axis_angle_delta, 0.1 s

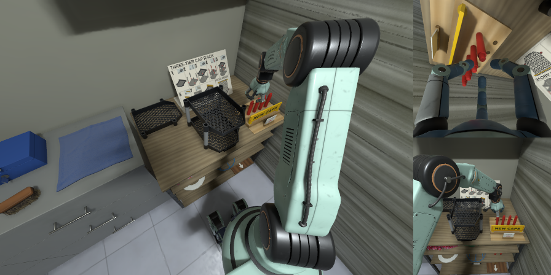R 527 -322 174, 26 -21 -94, 97 9 24, 35, tips 0 -25 147, 22 13 147, -22 12 147. Base. Camera 41 182 691, 53 -22 -82, -39 -92 0

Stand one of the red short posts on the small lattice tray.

position: 0.0 0.0 -0.9; rotation: -0.21 -0.09 0.97 3.1; index: 0.0 0.0 0.0; middle: 0.0 0.1 0.0
